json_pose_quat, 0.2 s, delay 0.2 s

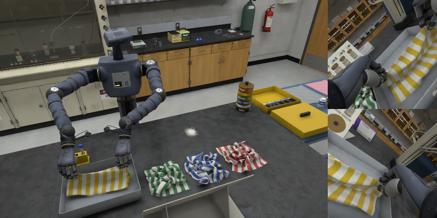R 792 -256 102, 28 1 -96, 96 4 28, 0, tips 17 38 125, 23 51 126, 3 52 125, -13 47 122, -28 49 109. L 766 -29 91, 27 -6 -96, -94 20 -28, 0, tips 16 -40 125, 22 -53 126, 4 -51 125, -13 -47 122, -28 -49 110. Base. Camera 1571 99 899, -84 11 -52, 17 98 -5
{"right": {"position": [0.792, -0.256, 0.102], "rotation": [0.099, 0.685, 0.715, 0.103], "gripper": 0.000, "thumb": [0.017, 0.038, 0.125], "index": [0.023, 0.051, 0.126], "middle": [0.003, 0.052, 0.125], "ring": [-0.013, 0.047, 0.122], "little": [-0.028, 0.049, 0.109]}, "left": {"position": [0.766, -0.029, 0.091], "rotation": [0.090, -0.624, 0.769, -0.109], "gripper": 0.000, "thumb": [0.016, -0.040, 0.125], "index": [0.022, -0.053, 0.126], "middle": [0.004, -0.051, 0.125], "ring": [-0.013, -0.047, 0.122], "little": [-0.028, -0.049, 0.110]}, "base": [0.000, 0.000, 0.000]}

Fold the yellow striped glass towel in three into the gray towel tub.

{"right": {"position": [0.776, -0.258, 0.075], "rotation": [0.068, 0.686, 0.721, 0.076], "thumb": [0.018, 0.062, 0.114], "index": [0.020, 0.039, 0.120], "middle": [0.004, 0.046, 0.122], "ring": [-0.013, 0.048, 0.122]}, "left": {"position": [0.748, -0.032, 0.070], "rotation": [0.063, -0.627, 0.773, -0.077], "thumb": [0.017, -0.063, 0.115], "index": [0.020, -0.039, 0.121], "middle": [0.005, -0.046, 0.123], "ring": [-0.013, -0.046, 0.121], "little": [-0.027, -0.049, 0.110]}, "base": [0.000, 0.000, -0.001]}
